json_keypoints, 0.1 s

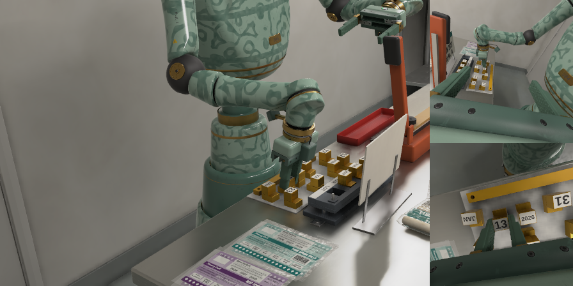R 364 -315 30, -21 1 -98, 9 100 -1, 25. L 370 61 287, -20 -95 -25, -98 19 7, 110. Base. Camera 973 -1316 617, -59 72 -38, 79 60 -8
{"right": {"points": [389.3, -316.8, 147.4, 362.0, -338.0, 30.3, 366.0, -292.8, 30.0]}, "left": {"points": [393.9, 175.1, 317.5, 306.0, 73.8, 292.0, 433.3, 49.2, 282.6]}, "base": [0.0, 0.0, 0.000]}

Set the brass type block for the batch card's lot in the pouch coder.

{"right": {"points": [388.9, -318.4, 151.2, 363.4, -326.5, 33.8, 365.2, -306.6, 33.7]}, "left": {"points": [394.1, 175.1, 317.5, 306.2, 73.8, 292.0, 433.5, 49.2, 282.6]}}
